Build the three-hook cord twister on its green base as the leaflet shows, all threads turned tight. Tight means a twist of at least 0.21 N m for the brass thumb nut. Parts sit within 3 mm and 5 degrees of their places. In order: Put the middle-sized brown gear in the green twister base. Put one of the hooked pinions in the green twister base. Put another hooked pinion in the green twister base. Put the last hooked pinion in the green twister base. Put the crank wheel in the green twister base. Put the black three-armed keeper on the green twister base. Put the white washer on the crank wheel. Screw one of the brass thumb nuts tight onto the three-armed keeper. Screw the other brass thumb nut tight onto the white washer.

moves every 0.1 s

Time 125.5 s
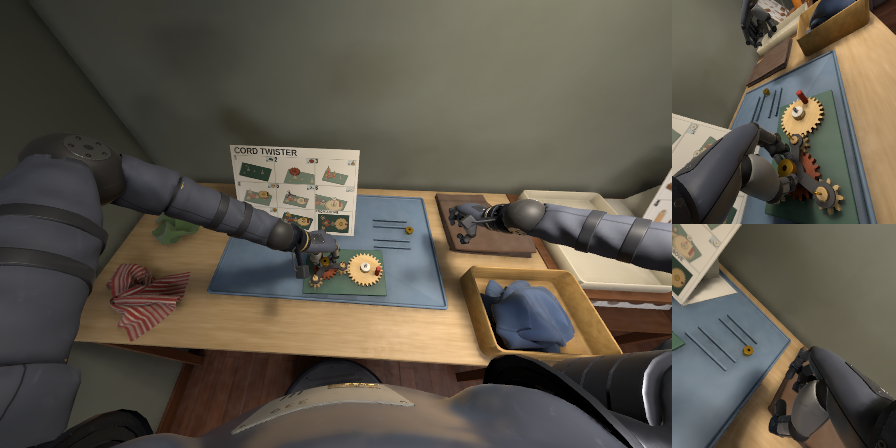C552 R590636349500600500489500599019t517524606i517570608m506543574r490540566l479539560e635552266 L492652333500600501408500460019t516471624i524439625m506436625r490457556l478458551e417547309

L501501500499519500500
L501501501499517499500
L501500501500517499500e514495503
L501500500500518500500e509500502
L502501501500530500500e512505503
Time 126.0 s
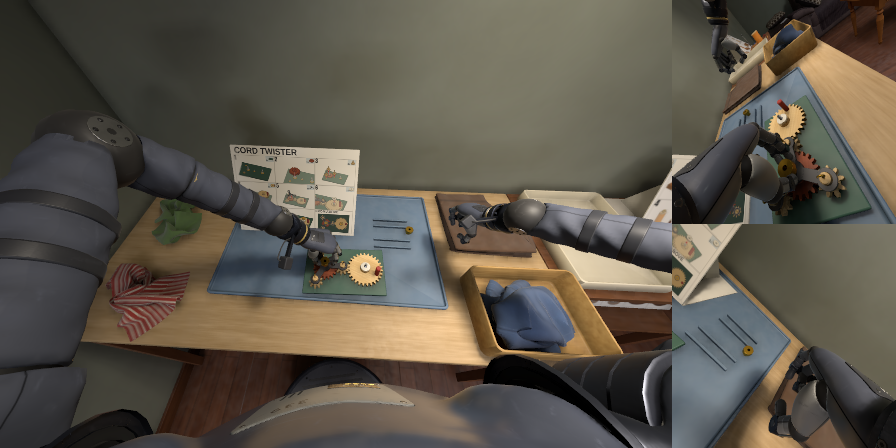C552 R590635349500600500489500599019t517524606i517570608m506543574r490540566l479539560e635552266 L492652333501600500400501496019t516471624i524439625m506436625r490457556l478458551e426541311

L502501501500545500500e513516504
L503500500500552500500e511529504
Re500499500 L502501500500554501500e513538503
L502501501500554501500e520542502
L503501501500554500500e528541500
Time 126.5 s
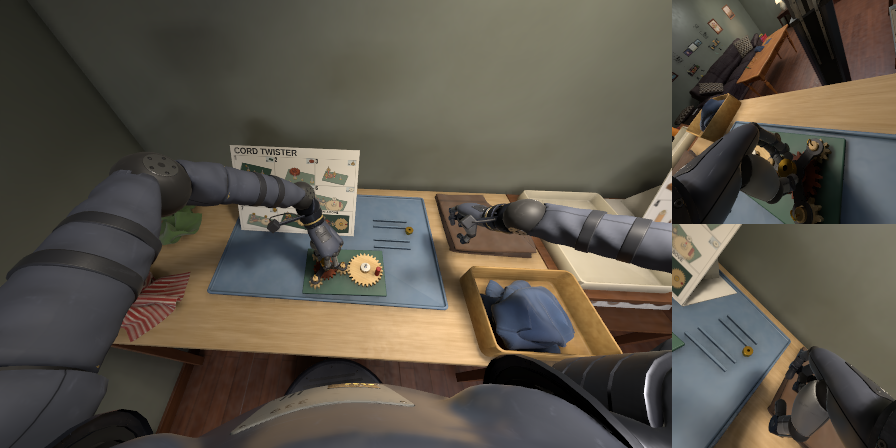C552 R590636349500600500489500599019t517524606i517570608m506543574r490540566l479539560e635552266 L492652333500600500443500582019t517471624i524438625m506437625r490457556l478458551e433556313

L503501501500554500500e532539497
L503501501500553501500e537534496
L503501500500545501500e531526495
L503501500500535500500e522519495
L503501500500524500500t498479492e515513496
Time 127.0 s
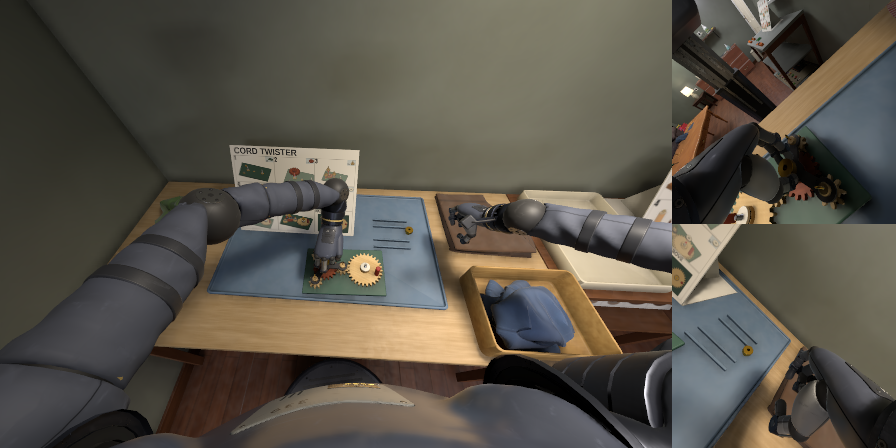C552 R589636349500600500489500599019t517524606i517570608m506543574r490540566l479539560e635552266 L491652333500600500523500597019t517471624i524438625m506436625r490457556l478458551e447571311

L503501499500514500500
L503500499500507500500
hold
hold
hold
Lt497480493
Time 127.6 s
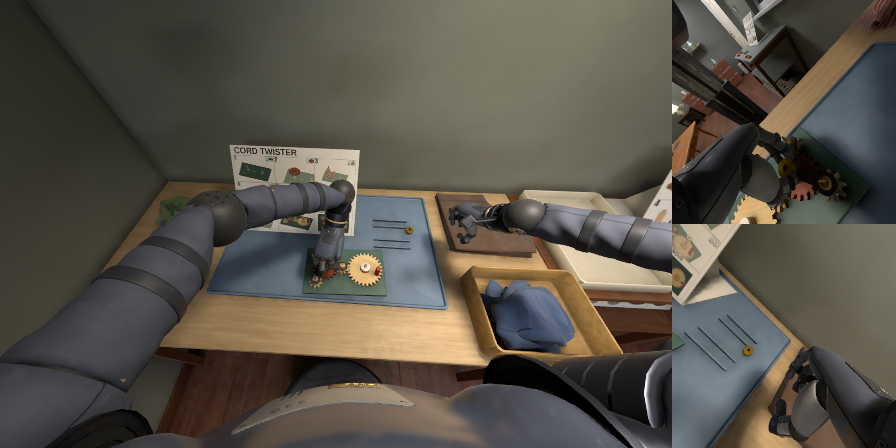C552 R589636349500600500489500599019t517524606i517570608m506543574r490540566l479539560e635552266 L491652333499600500532501595019t516471624i524438625m506436625r490457556l478458551e450573310

Le504493502
Le506487503
Le507486503
L503500499t499486496i499506498m500507497e507488502
L502500501500499499500t500497500i500501500m500502500e506492501
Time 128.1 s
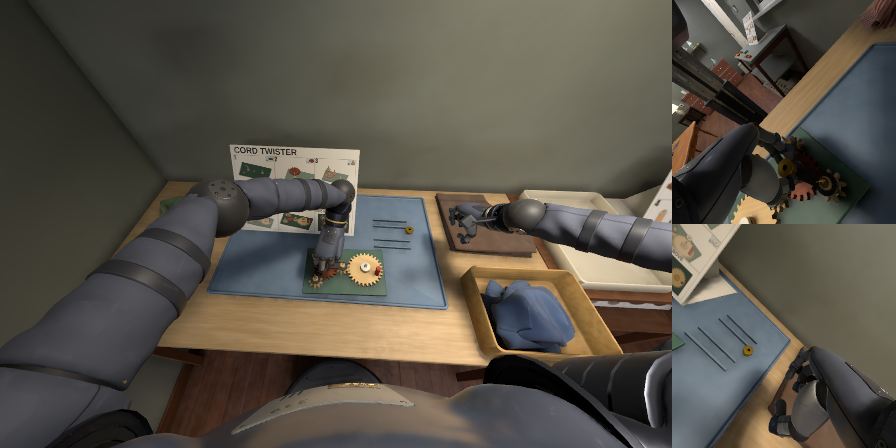C552 R590636349500600500489500599019t517524606i517570608m506543574r490540566l479539560e635552266 L491652333499600500532500595019t516471624i524438625m506436625r490457556l478458551e453567312

L501500502500497499500t500501500i500499500m500499500e502495500
L501500501501494499500t500502500i500498500m500498500
L501500501500489500500t500504500i500497500m500497500
L501500501500479500500t500505500i499494500m500496500r500500501l500500501
L501500500500467500500i499493500m500495500r500502503l501502504
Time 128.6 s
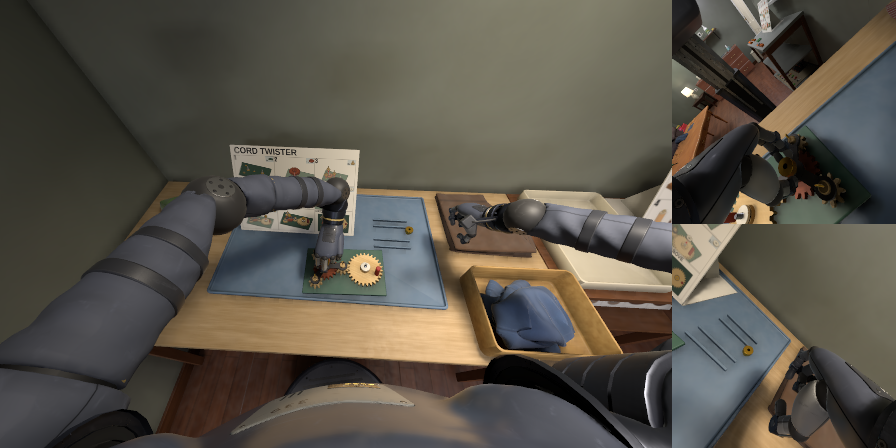C552 R589636349500600500489500599019t517524606i517570608m506543574r490540566l479539560e635552266 L491652334499600500513500599028t516475624i525433625m506431625r490457556l478458551e450566312

L500500499500457500500i499494500m501497500r500503504l501503504
L499500499501451499500t499501500i500498500m501499500r500500505l500501503
L499500499501448499500r500500503l500500502
L500499499500448499500i500501500r500500502l500500502e449489493
L500499499500448499500r500500502
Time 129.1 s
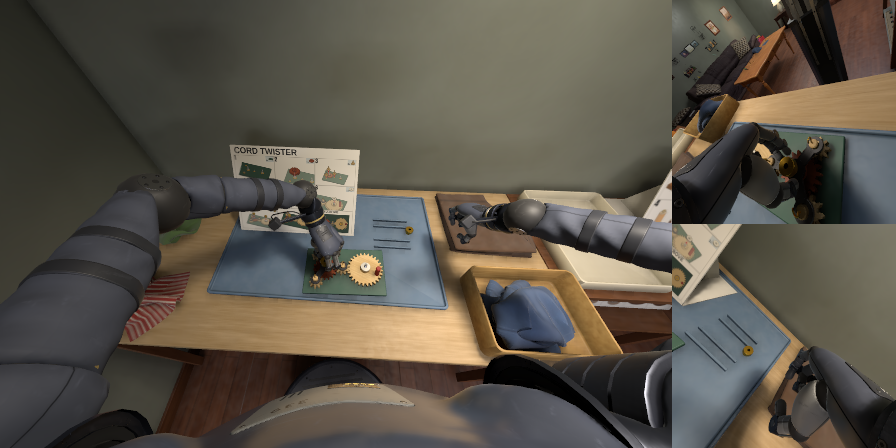C552 R590636349500600500489500599019t517524606i517570608m506543574r490540566l479539560e635552266 L492652334499600500429499571034t515477624i524428625m506428625r490459562l478460556e427563311

L500500499500448499500r500500502l501500502
L501500499500448499500r500500502
L501499499500453499500r500500502l501500502
L500499499501468499500
L500500499501482500500r500501501
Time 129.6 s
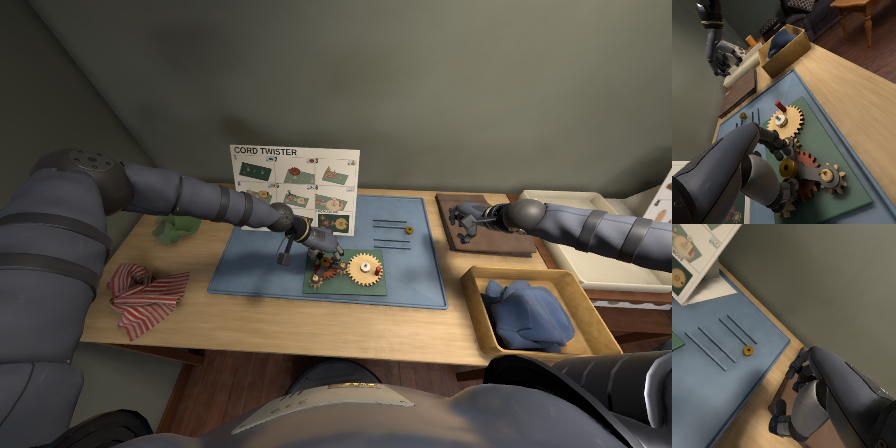C552 R590635349500600500489500599019t517524606i517570608m506543574r490540566l479539560e635552266 L492652333500600500400500493034t515478624i524429625m507428625r490459565l479460558e416550309

L500500499500488500500r500501501l500501501
L500500500500490500500
L500500500500490500500
L500500499500489500500
L500500499500489500500
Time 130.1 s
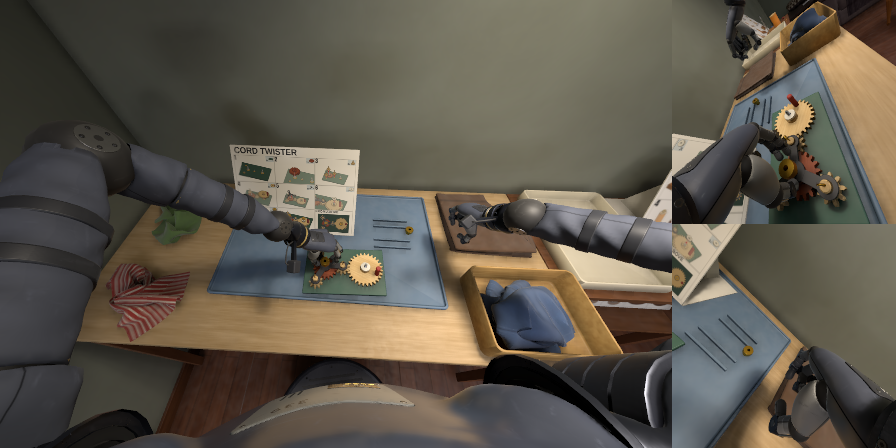C552 R590636349500600500489500599019t517524606i517570608m506543574r490540566l479539560e635552266 L492652333501600500404500471034t515478624i524429625m507428625r490460566l478461559e422542311

L501499500500489500500e511492502
L501499501501487500500e502496500
L500500500501474500500e501500500
L500501500500457500500e500509501
L500501499499450500500e492525500
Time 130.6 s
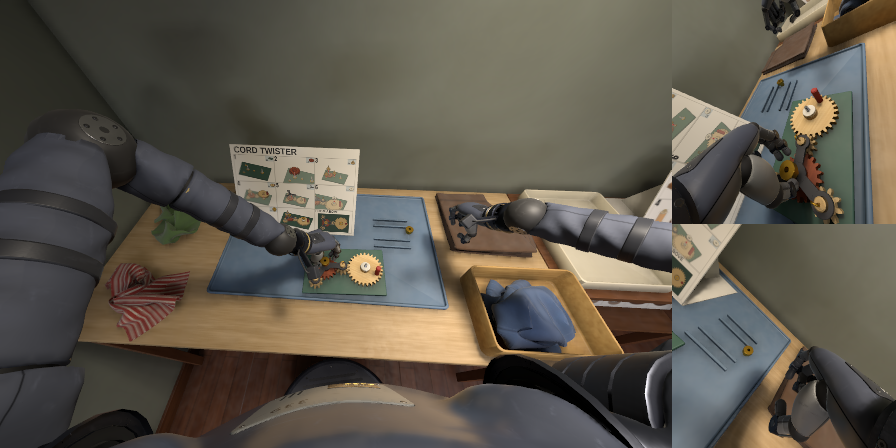C552 R590635349500600500489500599019t517524606i517570608m506543574r490540566l479539560e635552265 L493652334501600501427501432034t515478624i524429625m507428625r490460566l478461559e424541311

L501501498499448500500e486545498
Re500499501 L500500499500448501500e490559495
L500500500500448501500e500566492
L500500501500447500500e513562491
L500501500501447500500
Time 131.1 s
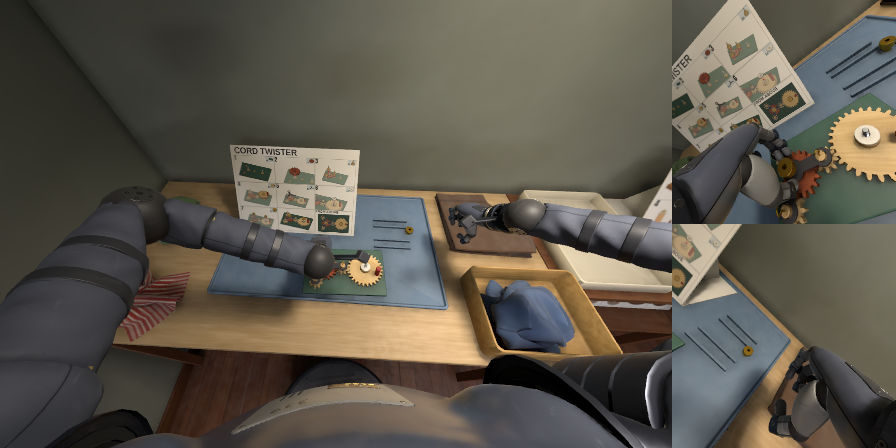C552 R590636349500600500489500599019t517524606i517570608m506543574r490540566l479539560e635552266 L492652333500600499517499401034t515478624i524429625m507428625r490460566l478461559e423571308

L501500501501447500500e535530498
L502500501501448500500e538520499
L502499501501457500500
L501500501501468500500
L499500501501482500500
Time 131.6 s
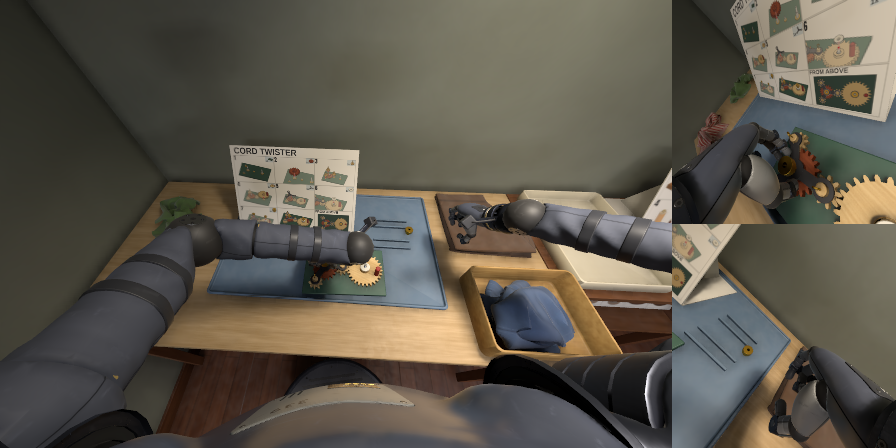C552 R589636349500600500489500599019t517524606i517570608m506543574r490540566l479539560e635552266 L492652333500600500585500447034t515478624i524429625m507428625r490460566l478461559e438584306

L499500501501494500500
L500500501500499500500
hold
Lt500497500i500504500m500503500
Lt500489500i500511500m500511500
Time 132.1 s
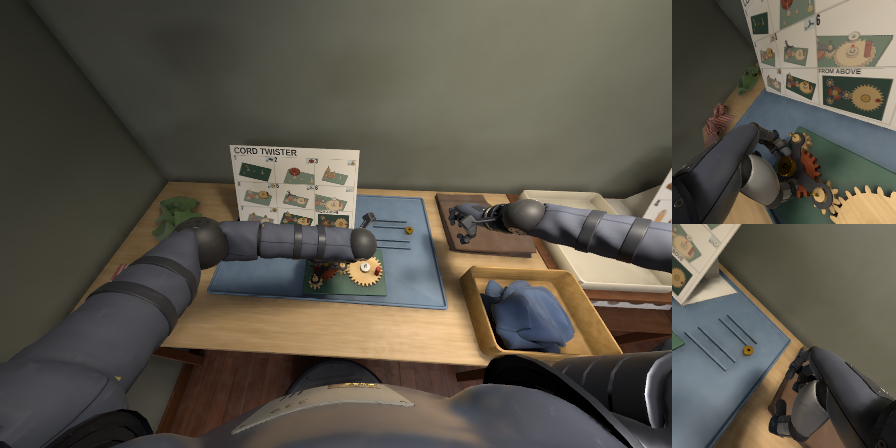C552 R589636349500600500489500599019t517524606i517570608m506543574r490540566l479539560e635552266 L492652333500600500588500452033t515477624i524429625m507429625r490460566l478461559e439585306

Lt501496499i500502499m500502499
L500500500500501500500t501490498i499504499m500504498r500499498l500499498
L501500499500502500500t502486495i498506497m499507496r500500497l501500497
Lt502484495i499508498m499509497l501499497
L500499500500502500500t501484495i499510497m499511496r500500497l501499497
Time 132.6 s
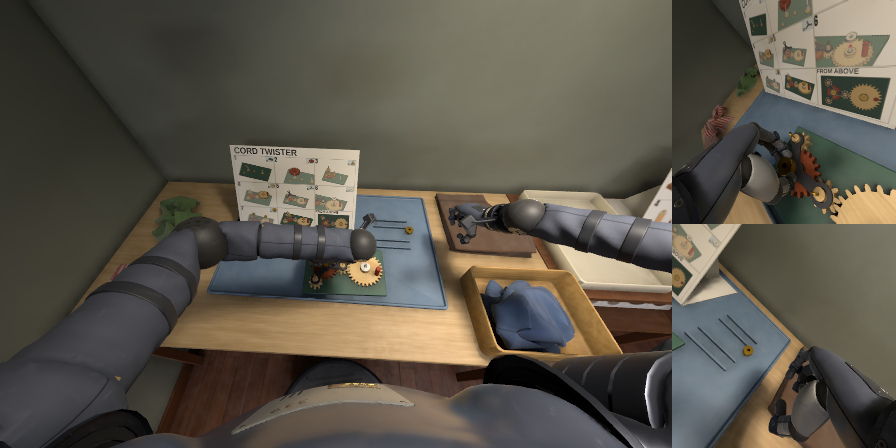C552 R589636349500600500489500599019t517524606i517570608m506543574r490540566l479539560e635552266 L492653333500600500587500450020t515469623i523434625m506433625r490460563l479461557e439585306

L500499500500505500500t501487496i499509498m500509497r500500497e497494503
L500499500500509500500t501488496i499508498l500500498
L500499500500518500500r500500497l500500498
L500499500500528500500l500500498
L500499500500540499500e474479504
